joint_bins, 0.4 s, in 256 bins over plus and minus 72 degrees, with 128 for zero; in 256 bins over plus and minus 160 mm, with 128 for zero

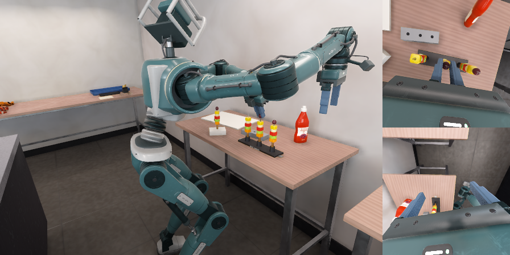R joints 109 64 -91 85 97 -107 82, 468 -408 306, 0 0 -100, -87 -50 0, 110. L joints 92 5 -93 97 -112 95 108, 451 -42 179, 40 11 -91, 27 -96 0, 18. Torso joints 304. Base. Camera -161 -979 518, 24 91 -34, 96 -28 -6

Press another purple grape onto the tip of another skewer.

128 128 128 128 128 128 128 255 126 128 126 128 126 127 129 39 128 128 128 128
